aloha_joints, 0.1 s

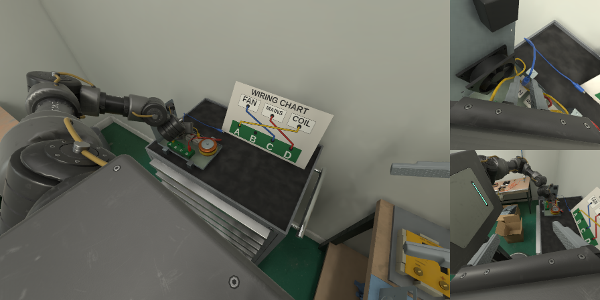R joints 67 42 -31 133 -65 32 -91, 348 -84 408, -26 87 -42, 95 30 3, 110. L joints 47 78 -79 114 -37 -60 -38, 461 576 62, 54 46 -71, 65 -76 0, 21. Torso joints 923. Base. Head 39 51. Camera 109 49 653, 49 40 -78, 63 -78 0
[0.825, 1.369, -1.378, 1.988, -0.638, -1.048, -0.662, 0.19, 1.176, 0.725, -0.546, 2.329, -1.134, 0.563, -1.584, 1.00, 0.923, 0.000, 0.000, 0.000, 0.681, 0.888]

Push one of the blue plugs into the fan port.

[0.834, 1.371, -1.369, 1.984, -0.665, -1.037, -0.650, 0.19, 1.176, 0.725, -0.547, 2.329, -1.135, 0.562, -1.585, 1.00, 0.923, 0.000, 0.000, 0.000, 0.680, 0.887]
